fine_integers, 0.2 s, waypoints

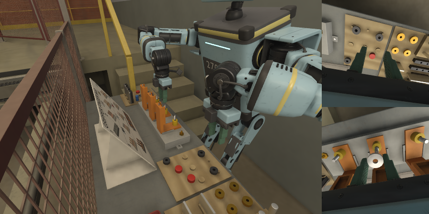R 386 -56 131, 0 0 -100, 0 100 0, 33. L 357 315 163, -1 1 -100, 0 100 1, 38. Base. Camera 683 643 546, -32 -79 -52, -92 40 -4
38562,-5649,13104,60,-31404,39,3256,35702,31544,16264,-65,-31287,-135,3760,0,0,0

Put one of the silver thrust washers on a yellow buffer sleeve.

38125,-499,13204,78,-31397,-62,0,35774,31573,16248,10,-31361,-127,3760,17,-25,-1
